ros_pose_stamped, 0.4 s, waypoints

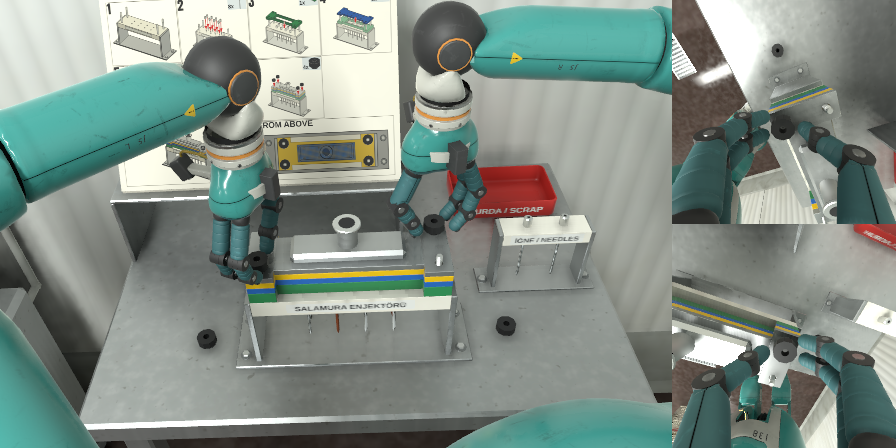R 468 -125 190, 0 1 -100, 2 -100 -1, 31, tips 0 -24 145, 12 23 147, -12 24 147. L 496 94 190, 0 0 -100, 72 -70 0, 30, tips 0 24 145, 12 -23 147, -12 -24 147. Base. Camera -24 165 692, 71 -24 -66, -36 -93 -5
right_pose: {position: {x: 0.4683, y: -0.1254, z: 0.1896}, orientation: {x: -1.000, y: -0.009, z: 0.002, w: 0.004}}
right_gripper: {position: 0.0309}
right_thumb: {thumb_x: 0.0000, thumb_y: -0.0243, thumb_z: 0.1454}
right_index: {index_x: 0.0115, index_y: 0.0234, index_z: 0.1466}
right_middle: {middle_x: -0.0115, middle_y: 0.0238, middle_z: 0.1467}
left_pose: {position: {x: 0.4960, y: 0.0941, z: 0.1898}, orientation: {x: -0.921, y: -0.388, z: 0.001, w: 0.002}}
left_gripper: {position: 0.0304}
left_thumb: {thumb_x: 0.0000, thumb_y: 0.0241, thumb_z: 0.1454}
left_index: {index_x: 0.0115, index_y: -0.0233, index_z: 0.1465}
left_middle: {middle_x: -0.0115, middle_y: -0.0236, middle_z: 0.1467}
base: {forward: 0.0000, left: 0.0000, turn_left: 0.000}

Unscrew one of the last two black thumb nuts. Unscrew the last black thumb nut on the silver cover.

right_pose: {position: {x: 0.4694, y: -0.1253, z: 0.1888}, orientation: {x: -0.893, y: 0.451, z: 0.003, w: 0.004}}
right_gripper: {position: 0.0312}
right_thumb: {thumb_x: 0.0000, thumb_y: -0.0251, thumb_z: 0.1452}
right_index: {index_x: 0.0115, index_y: 0.0238, index_z: 0.1466}
right_middle: {middle_x: -0.0115, middle_y: 0.0236, middle_z: 0.1467}
left_pose: {position: {x: 0.4947, y: 0.0931, z: 0.1888}, orientation: {x: -0.997, y: 0.075, z: 0.000, w: 0.002}}
left_gripper: {position: 0.0309}
left_thumb: {thumb_x: 0.0000, thumb_y: 0.0242, thumb_z: 0.1454}
left_index: {index_x: 0.0115, index_y: -0.0234, index_z: 0.1465}
left_middle: {middle_x: -0.0115, middle_y: -0.0237, middle_z: 0.1467}
base: {forward: -0.0001, left: 0.0002, turn_left: 0.000}
